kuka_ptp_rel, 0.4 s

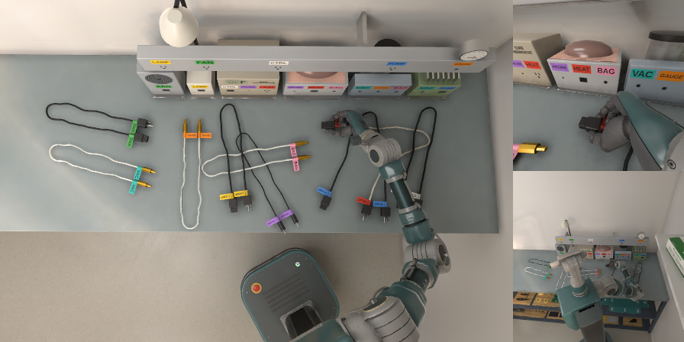R joints -3 43 8 87 57 -41 33, 545 -411 854, 36 50 -79, 82 -57 2, 10, tips 16 28 124, 15 63 125, 6 44 73, -10 40 65, -21 39 59. Torso joints 759. Base. Camera 386 -26 2125, 12 -7 -99, -49 -87 0

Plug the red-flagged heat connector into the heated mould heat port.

PTP_REL {A1 -0.61, A2 0.90, A3 1.47, A4 3.28, A5 -1.65, A6 -2.51, A7 3.53}
GRIP(0.0)
SET_thumb({thumb_x 0.9, thumb_y 5.1, thumb_z -3.8})
SET_index({index_x 2.0, index_y -5.5, index_z -3.7})
SET_middle({middle_x 0.1, middle_y 0.2, middle_z -2.2})
SET_ring({ring_x 0.0, ring_y 0.0, ring_z -2.4})
SET_little({little_x 0.8, little_y 1.1, little_z -1.4})
